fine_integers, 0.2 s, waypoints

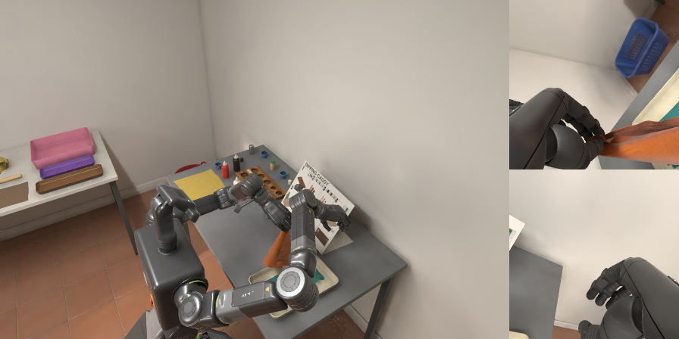R 594 -178 382, 20 -5 -98, 95 -25 20, 28, tips 15 26 124, 21 68 125, 4 68 125, -13 69 121, -27 71 110. L 458 -45 333, 50 -1 -86, 0 100 -1, 0, tips 13 -43 123, 20 -55 126, 4 -54 125, -13 -50 122, -28 -52 109. Base. Camera -76 -811 1281, 38 72 -58, 87 -49 -2
59378,-17809,38245,23541,18170,1901,2757,1456,2579,12409,2113,6831,12510,404,6840,12526,-1253,6881,12129,-2721,7083,10960,45835,-4467,33346,-45,26128,-102,0,1326,-4315,12270,2050,-5510,12559,425,-5438,12473,-1263,-4998,12184,-2751,-5158,10920,0,0,0

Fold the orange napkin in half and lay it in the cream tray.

59359,-17777,38280,23541,18169,1902,3386,1454,2236,12409,2113,7162,12511,405,7065,12527,-1253,7217,12130,-2718,7405,10959,45846,-4520,33286,-95,26090,-83,0,1635,-5554,11773,2071,-4599,12232,448,-5046,12283,-1259,-5077,12173,-2743,-5154,10920,22,9,4
